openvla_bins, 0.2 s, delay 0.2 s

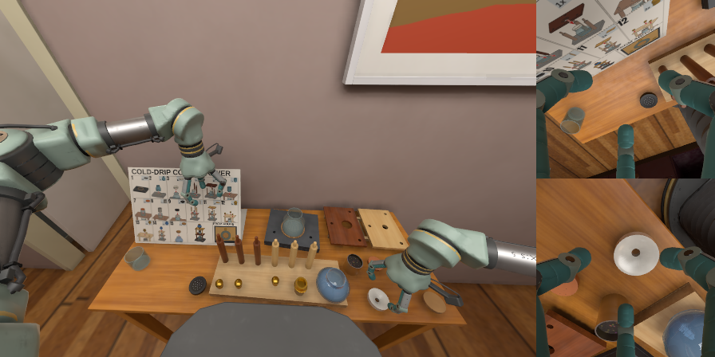R 348 317 515, 0 78 62, -98 14 -17, 72, tips 0 -44 147, 38 22 147, -38 22 147. L -199 46 570, 0 78 62, 100 2 -3, 69, tips 0 42 146, 37 -22 146, -37 -21 147. Base. Camera 645, 0 -78 -62

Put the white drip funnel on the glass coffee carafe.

126 133 130 128 128 128 130 128 128 128 128 128 128 128 128 128 116 126 126 128 128 128 125 128 128 128 128 128 128 128 128 128 128 128 128
